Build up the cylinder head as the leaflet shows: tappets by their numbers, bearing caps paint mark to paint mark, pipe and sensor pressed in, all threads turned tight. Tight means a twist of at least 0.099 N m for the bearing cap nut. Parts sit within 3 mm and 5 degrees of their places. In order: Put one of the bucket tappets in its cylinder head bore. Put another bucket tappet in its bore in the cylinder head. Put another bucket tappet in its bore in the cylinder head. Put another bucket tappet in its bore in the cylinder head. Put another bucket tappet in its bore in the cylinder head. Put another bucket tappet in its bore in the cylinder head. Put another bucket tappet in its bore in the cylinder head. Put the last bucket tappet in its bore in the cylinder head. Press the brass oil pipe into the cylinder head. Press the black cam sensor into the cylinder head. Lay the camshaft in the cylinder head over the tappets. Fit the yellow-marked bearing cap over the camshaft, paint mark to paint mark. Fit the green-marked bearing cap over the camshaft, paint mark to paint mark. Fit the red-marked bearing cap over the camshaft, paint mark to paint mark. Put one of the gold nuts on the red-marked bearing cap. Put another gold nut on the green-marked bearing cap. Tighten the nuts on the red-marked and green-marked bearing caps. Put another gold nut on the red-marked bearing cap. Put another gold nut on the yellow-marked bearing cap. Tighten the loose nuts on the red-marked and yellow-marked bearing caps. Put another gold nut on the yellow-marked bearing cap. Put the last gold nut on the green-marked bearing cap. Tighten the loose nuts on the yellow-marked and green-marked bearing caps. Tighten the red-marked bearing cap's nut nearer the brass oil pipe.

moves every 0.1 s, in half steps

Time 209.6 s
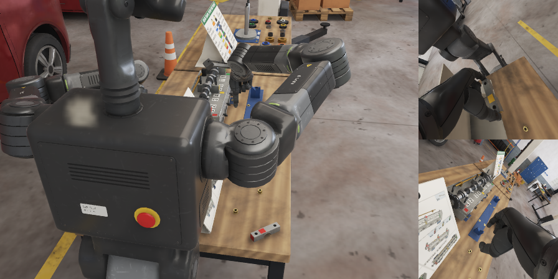C533 R521656547501600505504495600026t515519624i515575625m506543574r490541566l478539559e566588457 L440670498500600507503493600060t515504624i515402625m507455563r490457556l478458551e376621487

B473492511
B463489515
B453486519
B446484522
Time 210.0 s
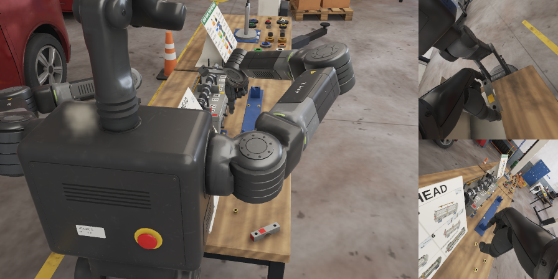C533 R516656532501600505500495600026t515519624i515575625m506543574r490541566l478539559e565588445 L438670480500600508499492600060t515504624i515402625m507455563r490457556l478458551e373621467

B442482524
B439481524
B438480525
B439481525
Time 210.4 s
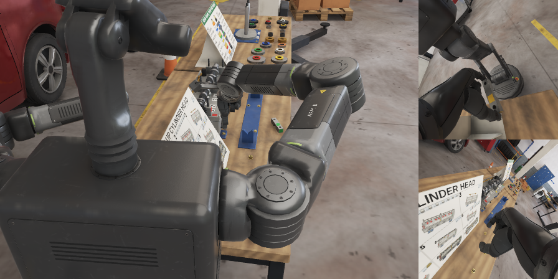C533 R510656512500600505494495600026t515519624i515575625m506543574r490541566l478539559e564588426 L435670454500600508492492599060t515504624i515402625m507455563r490457556l478458551e372621433

B443482523
B449484520
B455486518
Lt500472501 B463489515
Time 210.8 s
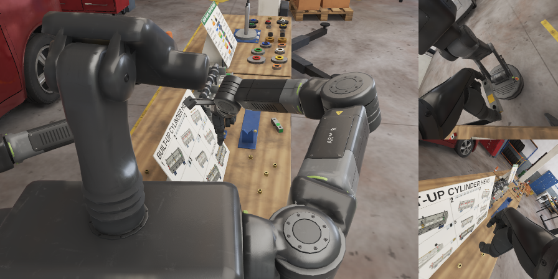C533 R506655489500600505487495599026t515519624i515575625m506543574r490541566l478539559e565589408 L435669427499600508486492599060t515504624i515402625m507455563r490457556l478458551e373621403

B475493511
B485496506
B495498502
B500496501
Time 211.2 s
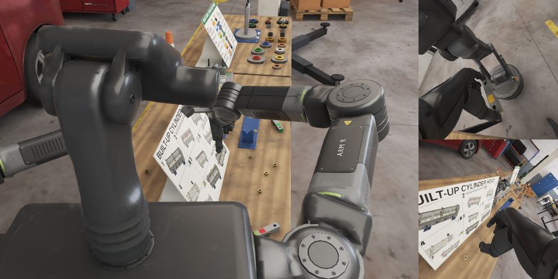C533 R504655480500600505484495599026t515519624i515575625m506543574r490541566l478539559e566589403 L435669415499600508483492598060t515504624i515402625m507455563r490457556l478458551e374621394

B502492503
B502487505
B502482507
B501477508
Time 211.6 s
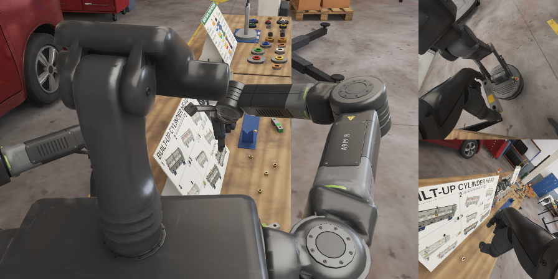C533 R507656482500600505483495598026t515519624i515575625m506543574r490541566l478539559e570588405 L439670417499600507481492598060t515504624i515402625m507455563r490457556l478458551e378621393

B502472510
B503468511
B503464513
B503460515
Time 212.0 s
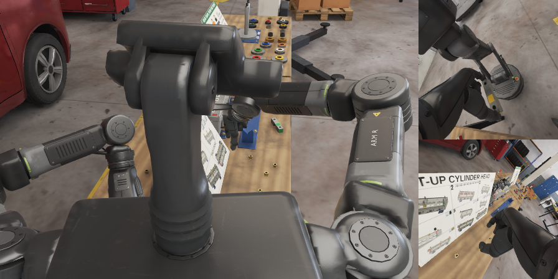C533 R515656484500600505479495598026t515519624i515575625m506543574r490541566l478539559e581588409 L449670416499600508478492597060t515504624i515402625m507455563r490457556l478458551e390621391

B504456516
B505452517
B505449518
B505446520
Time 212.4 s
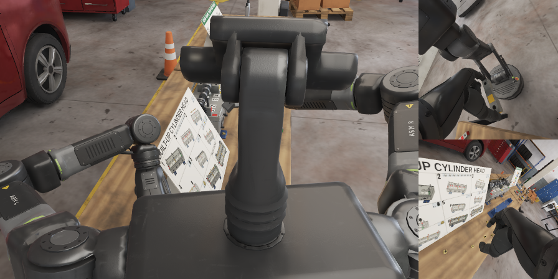C533 R526656487500600505475495597026t515519624i515575625m506543574r490541566l478539559e597588417 L463670417498600508474492596060t515504624i515402625m507455563r490457556l478458551e407621388

B505442521
B506439522
B506438522
B507436523
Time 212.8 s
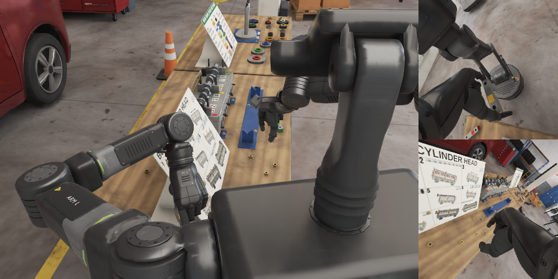C533 R543656494499600505468495595026t515519624i515575625m506543574r490541566l478539559e617588427 L486670419498600507467492594060t515504624i515402625m507455563r490457556l478458551e429621387

B507435524
B507434525
B506433525
B507431525
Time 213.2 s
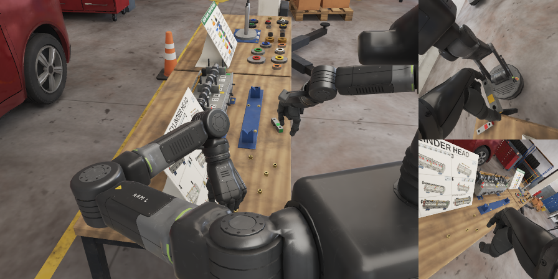C533 R557656501499600505462495592026t515519624i515575625m506543574r490541566l478539559e638588441 L505670422497600507461492592060t515504624i515402625m507455563r490457556l478458551e454621386

B507431525
B507432524
B506432524
B507433525
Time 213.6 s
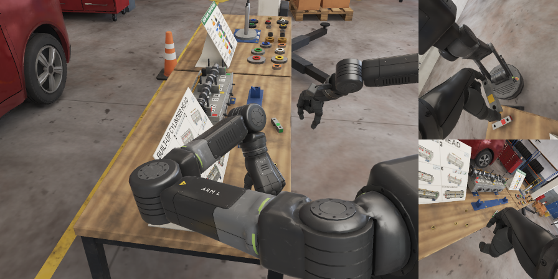C533 R577656511498600505454495589026t515519624i515575625m506543574r490541566l478539559e659588457 L531670429496600507453492588060t515504624i515402625m507455563r490457556l478458551e480621388

B507434524
B506435523
B506438523
B506440523
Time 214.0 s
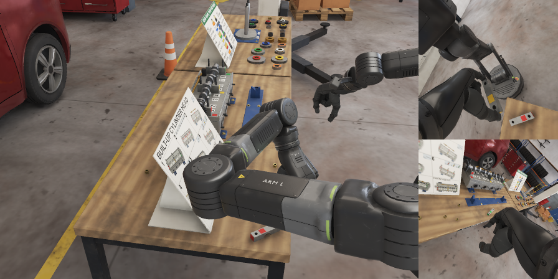C533 R591656521498600504448495585026t515519624i515575625m506543574r490541566l478539559e678588473 L552670436496600507447492584060t515504624i515402625m507455563r490457556l478458551e504621391

B506442521
B505445519
B505448519
B505451518
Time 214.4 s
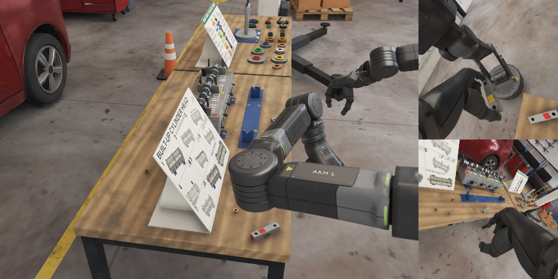C533 R604656531498600504443495582026t515519624i515575625m506543574r490541566l478539559e693588488 L570670443495600506442492581060t515504624i515402625m507455563r490457556l478458551e524621396

B504455517
B503459515
Lt502471501i501525502 B503462514
B503466512
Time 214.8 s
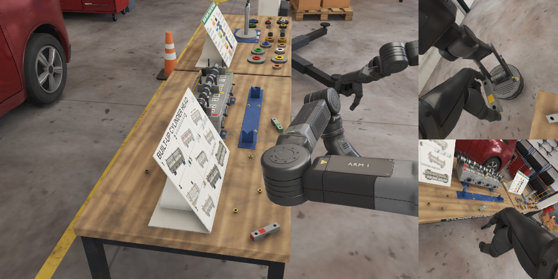C533 R612656539497600504439495579026t515519624i515575625m506543574r490541566l478539559e703588500 L582670449495600506438492578060t515504624i515402625m507455563r490457556l478458551e539621400

B503471510
B502476508
B502481507
B501486506
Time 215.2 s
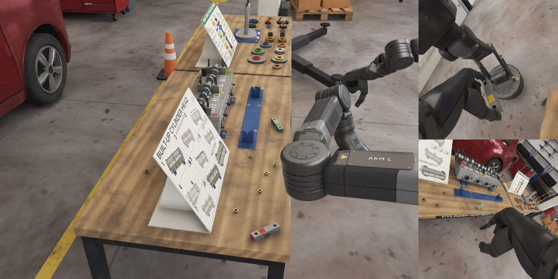C533 R617656544497600504437495577026t515519624i515575625m506543574r490541566l478539559e710588507 L590670453495600506436492576060t515504625i515402625m507455563r490457556l478458551e548621403

B501490504
hold
B502498500
B505499501
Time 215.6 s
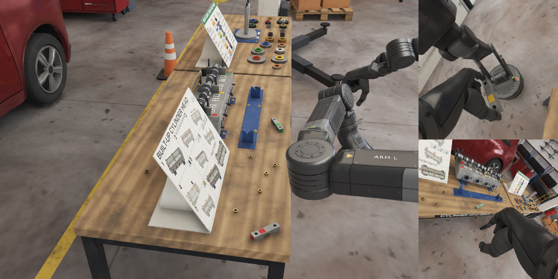C533 R619656545497600504436495577026t515519624i515575625m506543574r490541566l478539559e711588509 L592669454495600506435492576060t515504625i515402625m507455563r490457556l478458551e550621404

B511498502
B517496502
B523494503
B528493504
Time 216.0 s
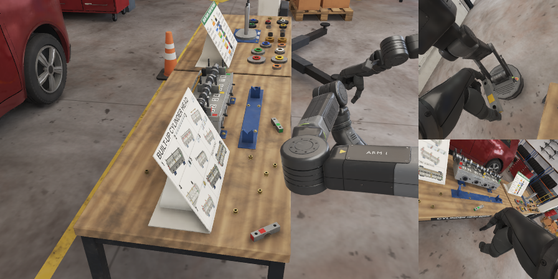C533 R615655551497600504435495576026t515519624i515575625m506543574r490541566l478539559e708588516 L589670460495600506435492575060t515504625i515402625m507455563r490457556l478458551e548621410

B533492505
B538491505
B542491506
B546490507
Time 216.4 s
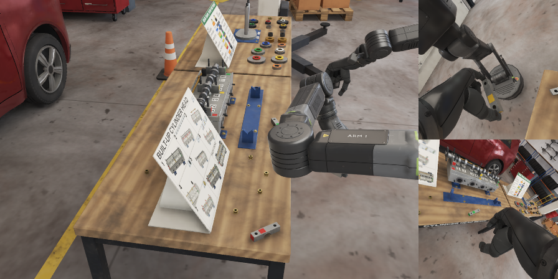C533 R608656566497600504434495575026t515519624i515575625m506543574r490541566l478539559e701588533 L583670475495600506433492574060t515504625i515402625m507455563r490457556l478458551e543621423

B549489507
B552488507
B555487508
B558486509
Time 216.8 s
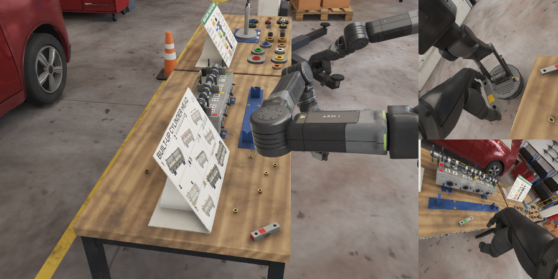C533 R596656587497600504433495574026t515519624i515575625m506543574r490541566l478539559e690588556 L574670495495600506432492573060t515504625i515402625m507455563r490457556l478458551e535621443

B559486508
B559486508
B560486509
B561486509
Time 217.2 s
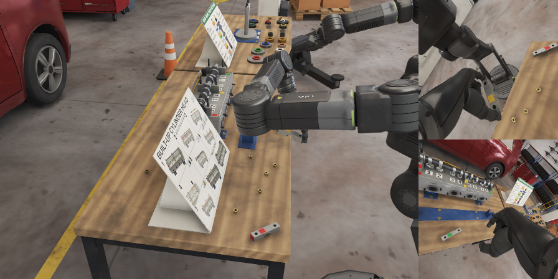C533 R583656610497600504431495572026t515519624i515575625m506543574r490541566l478539559e678588581 L563670518495600506430492571060t515504625i515402625m507455563r490457556l478458551e526621464

B560486508
B559486508
B558487509
B555487508
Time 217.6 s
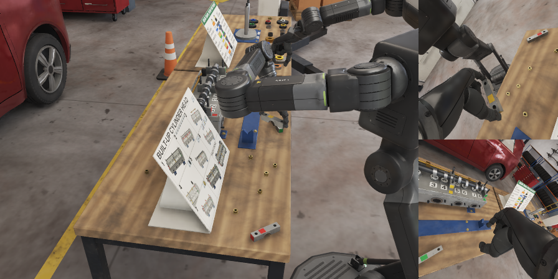C533 R571656631497600504429495570026t515519624i515575625m506543574r490541566l478539559e665588607 L553670538495600505428492569060t515504625i515402625m507455563r490457556l478458551e515621486

B553488507
B549489507
B547489507
B542490506
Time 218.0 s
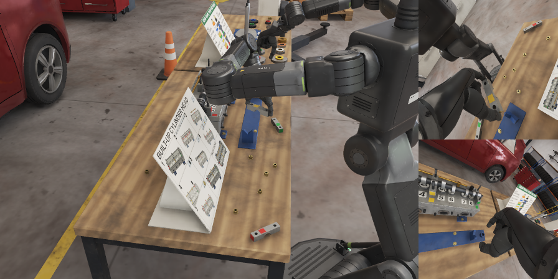C533 R557656653497600504427495568026t515519624i515575625m506543574r490541566l478539559e654588628 L541670560494600505427492567060t515504625i515402625m507455563r490457556l478458551e507621504

B538491505
B533492505
B528493504
B523495503
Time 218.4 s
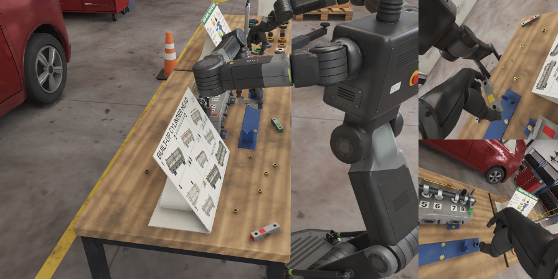C533 R549656664497600504426495567026t515519624i515575625m506543574r490541566l478539559e646588643 L535670571494600505426492566060t515504625i515402625m507455563r490457556l478458551e500621516

B518496503
B512497502
B506498501
Lt500471501
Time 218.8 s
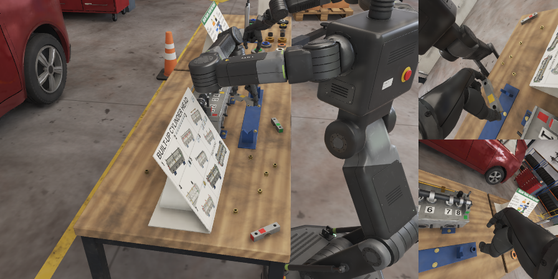C533 R545656670497600504426495567026t515519624i515575625m506543574r490541566l478539559e643588648 L532670577494600505425492566060t515504625i515402625m507455563r490457556l478458551e498621521

hold
hold
hold
hold
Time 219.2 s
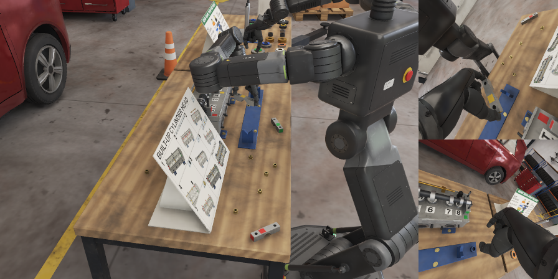C533 R546655670497600504426495567026t515519624i515575625m506543574r490541566l478539559e642588648 L532669577494600505425492566060t515503625i515402625m507455563r490457556l478458551e498621521

hold
hold
hold
R508508481500504500500t500496500i500503500 L499496502500492500500
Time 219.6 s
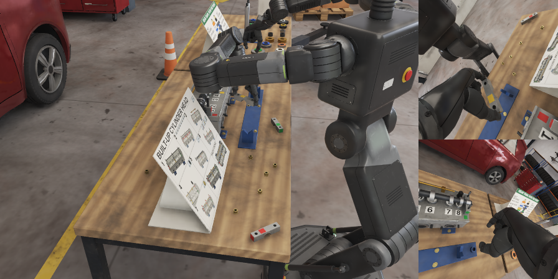C533 R545656670497600504426495567026t515519624i515575625m506543574r490541566l478539559e642588648 L532670577494600505425492566060t515503625i515402625m507455563r490457556l478458551e498621521

R515522463498510499500t500490500i500509500 L495496509500482500500
R521540442497516497500t500485500i500514500 L492494514500472500500
R525548428497518497500t500483500i500517500 L490492515500466500500
R528554417497520497500t500483500i500517500e486514499 L489492517500462500500
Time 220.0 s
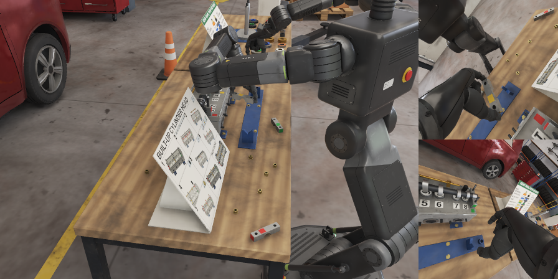C533 R549664659498600502433497574048t515504624i515590625m506543574r490541566l478539559e642590648 L530669580493600504414493551060t515503625i515402625m507455563r490457556l478458551e498621520

R529554416497522497500t500484499i500516498e475516496 L488494518502460501500
R529554416495522496500i500509498e471520495 L488492518502460501500
R528554417495520496500 L491492518500462500500
R528554417497520497500 L489492520500462500500
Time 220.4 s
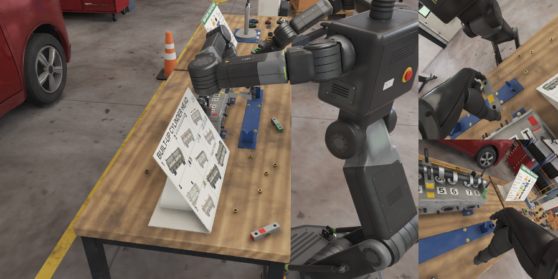C533 R555675641500600500446500584071t515488623i515604624m506543574r490541566l478539559e637595647 L527668584492600502403492524060t515503625i515402625m507455563r490457556l478458551e497621517

R530556419497522497500 L489494520500462500500
R531554417494522498500e460540486 L489492520502462501500
R531554417494522498500e454540481 L489492520502462501500
R530554419497522497500 L488492518503462500500t502471501
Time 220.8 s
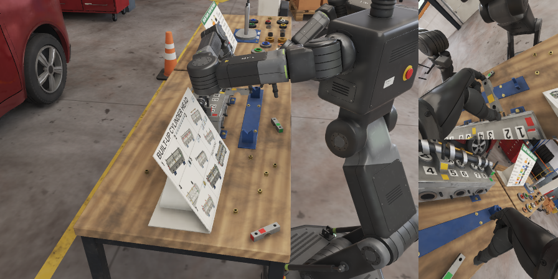C533 R561687623501600497460504592071t515488623i515604624m506543574r490541566l478539559e628603644 L524666588492600500400492495060t515503625i515402625m507455563r490457556l478458551e497620515

R532558418497520497500 L489496517500462500500
R527548422496520499500e469568475 L489488520500462500500e496488489
R528550427496520499500e479580475 L491492521500462500500
R522538444496514499500 L489492520502462501500
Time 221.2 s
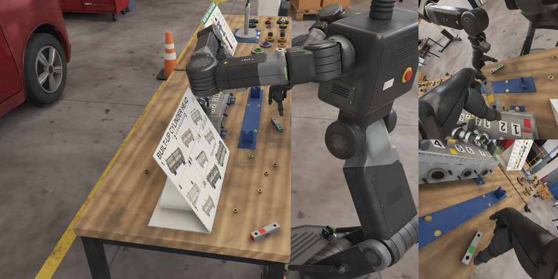C533 R567699607502600494474506596071t515488623i515604624m506543574r490541566l478539559e621618639 L521666592493600497406492467060t515503625i515402625m507455563r490457556l478458551e496619513

R516526461497510500500 L491492518502462501500
R508512481 L491492518500460500500
R505502494 L491492518500462500500
R503498500 L489492520502462501500
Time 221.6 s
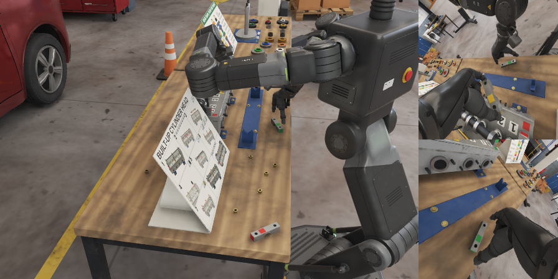C533 R569703601501600493479507597071t515488623i515604624m506543574r490541566l478539559e619624637 L518665596494600495419492442060t515503625i515402625m507455563r490457556l478458551e496619511

L491492521502462501500
L489492520500462500500
L489492520500462500500
L489492520500460500500
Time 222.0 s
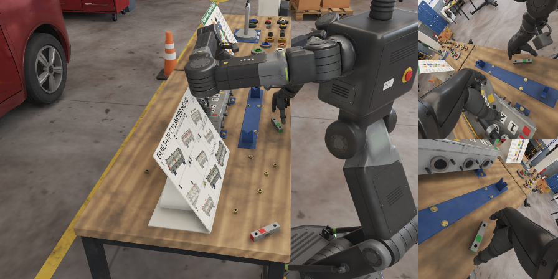C533 R569703601501600492479508597071t515488623i515604624m506543574r490541566l478539559e619624637 L516664601495600493439492421060t515503625i515402625m507455563r490457556l478458551e495618510

L491492518502462501500e497486500
L491492518502462501500
L489492520500462500500
L489492520500462500500
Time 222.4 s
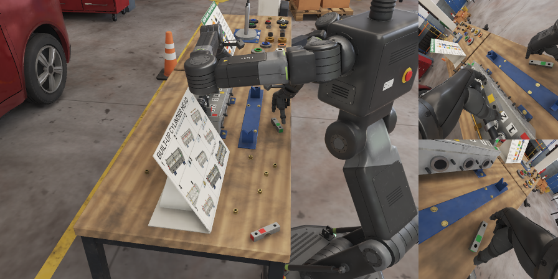C533 R569703601501600492479508597071t515488623i515604624m506543574r490541566l478539559e619624637 L513663605498600492464492407060t515503625i515402625m507455563r490457556l478458551e495616510

L489492520500462500500
L491492518502462501500
L491492518502460501500
L489492520500460500500
